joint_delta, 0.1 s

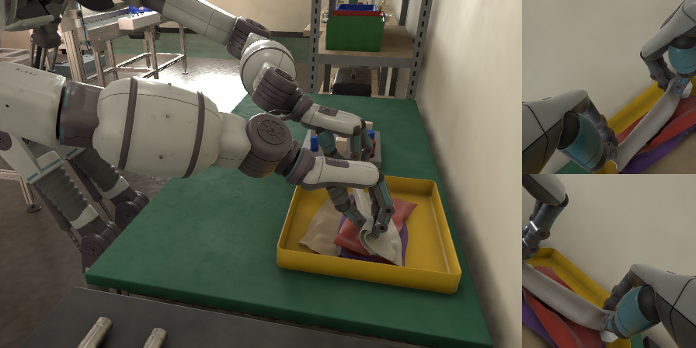R joints 90 59 -85 87 -159 24 -118, 893 -392 874, 42 0 -91, 89 16 42, 0, tips 23 50 154, 31 68 156, 5 60 154. L joints 89 9 -84 81 5 -67 76, 860 -202 887, 42 -1 -91, -89 15 -42, 0, tips 21 -46 152, 30 -59 154, 5 -55 152. Torso joints 470. Base. Camera 840 -1034 1303, -20 86 -47, 97 23 0

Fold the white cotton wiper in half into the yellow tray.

R488502507504487500508500t501527489i498481492m501493496 L489501497507489496505500t505466484i498523488m502507496
